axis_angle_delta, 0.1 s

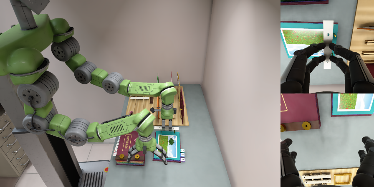R 472 -257 105, 0 0 -100, 98 -19 0, 126, tips 18 -88 137, 18 88 138, -18 88 138, -18 -88 138. L 602 -39 89, 0 0 -100, 19 98 0, 7, tips 18 11 146, 18 -12 145, -18 -11 146, -18 14 146. Base. Camera 465 -847 904, 0 82 -57, 100 -5 -7

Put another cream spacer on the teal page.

right position: 0.0 0.0 0.0; thumb: 0.0 -0.1 0.0; index: 0.0 0.1 0.0; middle: 0.0 0.0 0.0; ring: 0.0 0.0 0.0
left position: 0.5 0.9 -0.3; rotation: 0.83 -0.40 -0.39 0.8; gripper: 0.0; thumb: 0.0 -0.3 -0.2; index: 0.0 0.7 -0.3; middle: 0.0 0.8 -0.3; ring: 0.0 -0.7 -0.3
base: 0.0 0.0 0.0
